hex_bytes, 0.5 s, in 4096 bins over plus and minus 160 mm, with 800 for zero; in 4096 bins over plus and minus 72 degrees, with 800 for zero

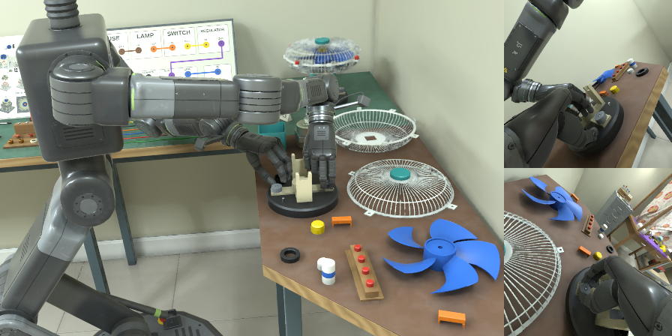R 136 642 1118, 1 100 -1, -14 0 -99, 15, tips 15 31 124, 23 61 125, 5 61 125, -10 43 56, -22 42 51. L 16 639 1135, 45 82 -34, -66 57 49, 29, tips 15 -25 124, 24 -69 125, 6 -69 126, -10 -40 66, -21 -39 60. Camera 688, -3 47 88, 100 7 0

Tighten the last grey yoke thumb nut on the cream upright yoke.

8058028017FE807901FEB800800800800800800800800800800800800800800800801800800800800800895800800800800800800800800800800800800800800800
